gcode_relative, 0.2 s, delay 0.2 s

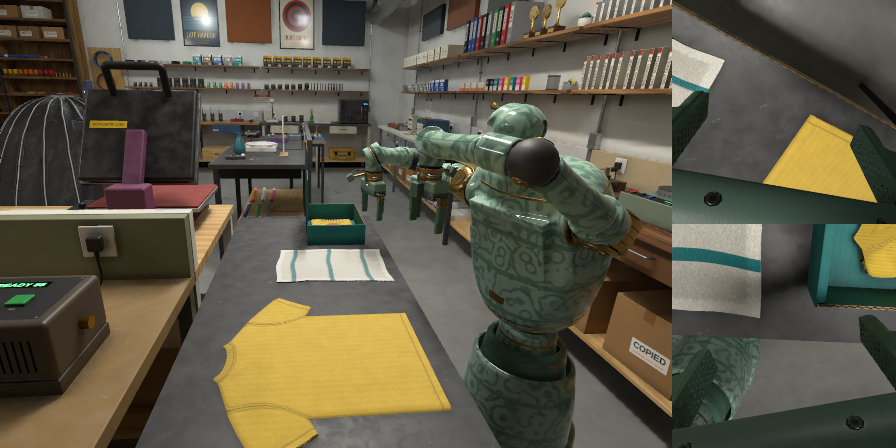R 379 -426 938, 0 0 -100, 0 -100 0, 110. L 408 -51 1023, 0 0 -100, 0 100 0, 110. Base. Camera 1003 784 1349, -35 -88 -32, -93 37 2

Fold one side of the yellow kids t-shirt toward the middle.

M100 (base) 15.6 27.7 -1.4
